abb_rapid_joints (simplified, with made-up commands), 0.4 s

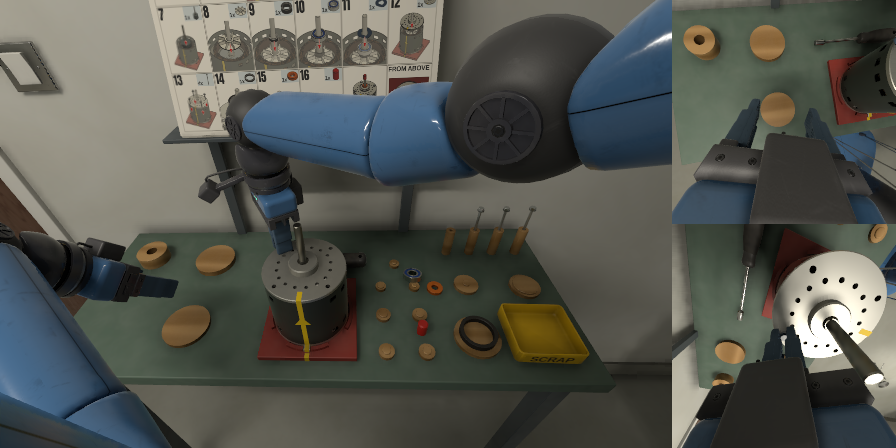R joints -46 55 28 0 -83 110, 519 235 939, 0 0 -100, -90 -43 0, 9. L joints 48 4 103 33 -93 -65, 453 445 932, 53 -22 -82, -39 -92 0, 66. Torso joints 754. Base. Camera 105 140 1314, 77 -1 -64, -5 -100 -5
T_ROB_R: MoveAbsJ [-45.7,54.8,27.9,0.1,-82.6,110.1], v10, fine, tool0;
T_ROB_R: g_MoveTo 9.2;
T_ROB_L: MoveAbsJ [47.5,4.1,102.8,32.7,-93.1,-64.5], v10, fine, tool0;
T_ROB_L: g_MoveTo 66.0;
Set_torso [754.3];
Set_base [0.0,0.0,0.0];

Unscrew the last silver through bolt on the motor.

T_ROB_R: MoveAbsJ [-45.8,55.0,27.6,0.1,-82.5,92.0], v10, fine, tool0;
T_ROB_R: g_MoveTo 0.0;
Set_base [0.2,0.2,0.0];
